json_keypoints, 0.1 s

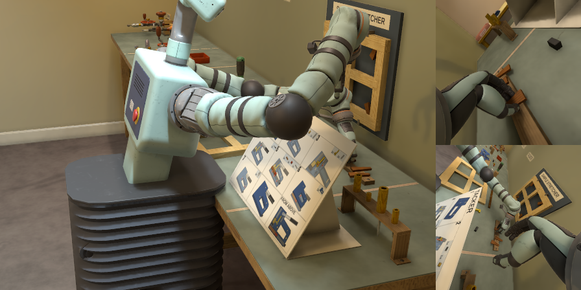R 431 -281 322, 0 0 -100, 50 87 0, 45, tips 12 10 105, 17 67 105, 3 68 105. L 604 -67 26, 0 -2 -100, 1 100 -2, 15, tips 13 -24 104, 18 -51 105, 3 -52 105. Base. Camera -231 -1416 693, 27 89 -37, 96 -30 0
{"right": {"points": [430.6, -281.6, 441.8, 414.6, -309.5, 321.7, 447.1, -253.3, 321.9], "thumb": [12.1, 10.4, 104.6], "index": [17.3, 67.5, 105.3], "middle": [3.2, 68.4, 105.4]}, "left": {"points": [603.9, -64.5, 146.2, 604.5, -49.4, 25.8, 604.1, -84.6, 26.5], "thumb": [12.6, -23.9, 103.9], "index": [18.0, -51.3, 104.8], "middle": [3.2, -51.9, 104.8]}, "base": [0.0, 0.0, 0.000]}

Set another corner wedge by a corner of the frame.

{"right": {"points": [430.8, -281.5, 441.7, 414.6, -309.7, 321.7, 447.3, -253.0, 321.8], "thumb": [12.3, 10.2, 104.6], "index": [17.3, 66.9, 105.3]}, "left": {"points": [597.4, -64.3, 145.3, 597.9, -56.7, 25.1, 597.6, -77.0, 25.6], "thumb": [13.1, -30.4, 102.7], "index": [17.7, -46.5, 103.2], "middle": [3.3, -50.8, 104.0]}, "base": [0.0, 0.1, 0.000]}
